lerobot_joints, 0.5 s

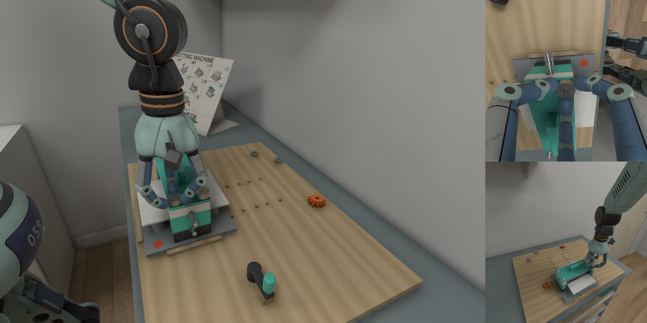R joints 21 17 126 2 33 -169, 352 -139 971, -1 -1 -100, -83 56 0, 24, tips 0 -20 145, 18 10 146, -17 9 145. Torso joints 313. Base. Camera 308 -504 1237, 37 79 -49, 91 -41 3
{"j1.pos": 21.0, "j2.pos": 17.2, "j3.pos": 126.0, "j4.pos": 2.4, "j5.pos": 32.5, "j6.pos": -168.7, "grip.pos": 17, "thumb_x.pos": 0.0, "thumb_y.pos": -20.1, "thumb_z.pos": 144.8, "index_x.pos": 18.0, "index_y.pos": 10.3, "index_z.pos": 146.1, "middle_x.pos": -16.7, "middle_y.pos": 9.1, "middle_z.pos": 145.4, "t1.pos": 312.6, "forward.pos": 0.0, "left.pos": 0.0, "turn_left.pos": 0.0}

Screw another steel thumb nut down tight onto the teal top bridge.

{"j1.pos": 21.0, "j2.pos": 17.4, "j3.pos": 126.0, "j4.pos": 2.4, "j5.pos": 32.4, "j6.pos": -166.7, "grip.pos": 4, "thumb_x.pos": 0.0, "thumb_y.pos": -13.1, "thumb_z.pos": 146.8, "index_x.pos": 15.0, "index_y.pos": 8.3, "index_z.pos": 147.1, "middle_x.pos": -14.7, "middle_y.pos": 8.1, "middle_z.pos": 147.4, "t1.pos": 312.6, "forward.pos": 0.2, "left.pos": 0.0, "turn_left.pos": 0.0}
